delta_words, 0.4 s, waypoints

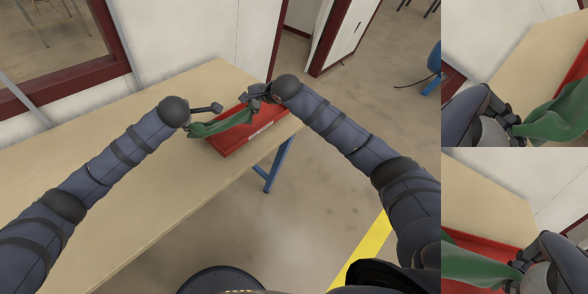R 112 473 543, -4 99 16, -27 -16 95, 0, tips 15 34 125, 23 49 125, 5 49 127, -12 47 121, -28 88 110. L -116 474 467, -4 99 16, 18 16 -97, 0, tips 15 -30 123, 21 -45 124, 5 -42 123, -12 -47 121, -28 -90 109. Base. Camera 586, 0 79 62, 100 0 0

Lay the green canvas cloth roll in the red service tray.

R right 107 down 7 away 81 ccw 17 close 1t502522493i497489495m500493496r500500500l500501500 L right 144 down 3 ccw 9t501490497i499507497m500500500r500500500l500500500 B500500500
